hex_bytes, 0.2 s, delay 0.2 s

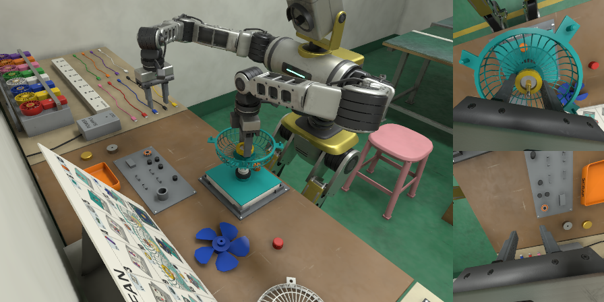R -215 522 924, 0 100 0, -79 0 -62, 45. L 66 559 739, 0 100 0, 17 0 -99, 51. Base. Camera 718, 1 62 79, 100 -2 0

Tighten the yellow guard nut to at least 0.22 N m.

80080080080080080096C7FF7FF8047FD806D52A0D800800800
